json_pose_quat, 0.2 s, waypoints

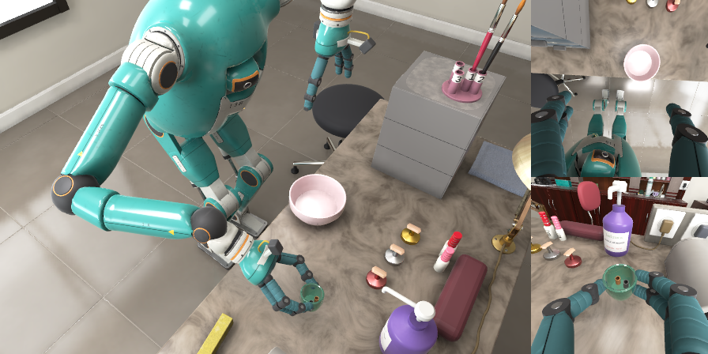R 609 -401 80, 87 18 -46, 25 -96 11, 35, tips 0 -26 145, 12 28 147, -12 25 146. L 433 -71 301, 0 0 -100, 0 -100 0, 126, tips 0 75 145, 12 -74 147, -12 -74 147. Camera 753 -718 804, -40 53 -75, 80 59 -1
{"right": {"position": [0.609, -0.401, 0.080], "rotation": [0.020, -0.843, -0.138, -0.520], "gripper": 0.035, "thumb": [0.000, -0.026, 0.145], "index": [0.012, 0.028, 0.147], "middle": [-0.012, 0.025, 0.146]}, "left": {"position": [0.433, -0.071, 0.301], "rotation": [0.000, 1.000, 0.000, 0.000], "gripper": 0.126, "thumb": [0.000, 0.075, 0.145], "index": [0.012, -0.074, 0.147], "middle": [-0.012, -0.074, 0.147]}}

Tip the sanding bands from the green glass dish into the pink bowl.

{"right": {"position": [0.598, -0.376, 0.089], "rotation": [0.032, -0.823, -0.261, -0.504], "gripper": 0.021, "thumb": [0.000, -0.013, 0.141], "index": [0.012, 0.016, 0.144], "middle": [-0.012, 0.017, 0.144]}, "left": {"position": [0.434, -0.071, 0.301]}}
